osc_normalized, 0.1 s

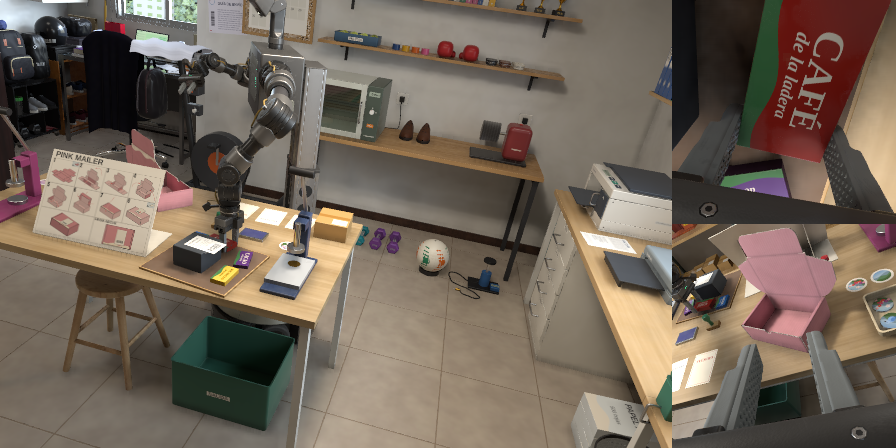R 412 -300 367, 34 87 -35, 89 -42 -19, 34. L 261 600 33, -2 3 -100, -65 -76 -1, 58. Base. Camera 413 2226 914, -28 -86 -42, -96 25 13

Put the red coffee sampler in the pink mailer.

[0.000, 0.000, 0.000, 0.000, 0.000, 0.000, 0.38, 0.002, -0.005, 0.154, -0.001, -0.001, 0.006, 0.06, 0.000, 0.000, 0.000]
